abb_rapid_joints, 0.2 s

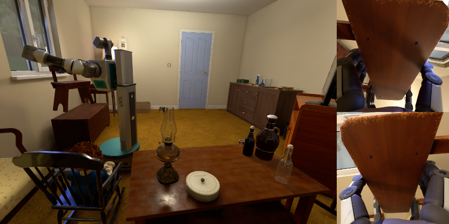R joints 112 34 -114 134 9 -83 -70, 612 -67 664, 98 19 -10, -10 -1 -99, 110, tips 0 -68 145, 23 59 147, 0 60 147, -23 60 147. L joints 112 34 -114 134 9 -82 -69, 612 67 663, 98 -19 -11, 11 0 99, 113, tips 0 72 146, 23 -58 147, 0 -59 147, -23 -60 147. Torso joints 544. Base. Camera -901 1311 652, 25 -93 -28, -96 -26 2
T_ROB_R: MoveAbsJ [111.6,34.1,-113.7,133.9,8.9,-82.7,-69.6], vmax, fine, tool0;
T_ROB_R: g_MoveTo 109.6;
T_ROB_R: Set_thumb [0.0,-67.6,144.7];
T_ROB_R: Set_index [23.0,58.7,146.6];
T_ROB_R: Set_middle [0.0,59.7,146.8];
T_ROB_R: Set_ring [-23.0,60.5,146.7];
T_ROB_L: MoveAbsJ [112.2,34.2,-114.4,134.0,9.2,-82.1,-68.5], vmax, fine, tool0;
T_ROB_L: g_MoveTo 112.9;
T_ROB_L: Set_thumb [0.0,71.7,146.0];
T_ROB_L: Set_index [23.0,-57.7,146.7];
T_ROB_L: Set_middle [0.0,-58.9,146.9];
T_ROB_L: Set_ring [-23.0,-60.1,146.9];
Set_torso [543.8];
Set_base [0.0,0.0,0.0];

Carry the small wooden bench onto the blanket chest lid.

T_ROB_R: MoveAbsJ [112.0,34.1,-113.6,134.3,9.8,-82.8,-70.0], vmax, fine, tool0;
T_ROB_R: g_MoveTo 94.7;
T_ROB_R: Set_thumb [0.0,-43.5,148.1];
T_ROB_R: Set_index [23.0,41.6,148.3];
T_ROB_R: Set_middle [0.0,42.6,148.5];
T_ROB_R: Set_ring [-23.0,43.4,148.4];
T_ROB_L: MoveAbsJ [113.0,34.4,-113.5,134.5,12.0,-81.7,-69.0], vmax, fine, tool0;
T_ROB_L: g_MoveTo 97.7;
T_ROB_L: Set_thumb [0.0,53.9,151.2];
T_ROB_L: Set_index [23.0,-41.8,147.9];
T_ROB_L: Set_middle [0.0,-41.5,148.1];
T_ROB_L: Set_ring [-23.0,-42.8,148.6];
Set_base [43.5,17.3,-4.4];
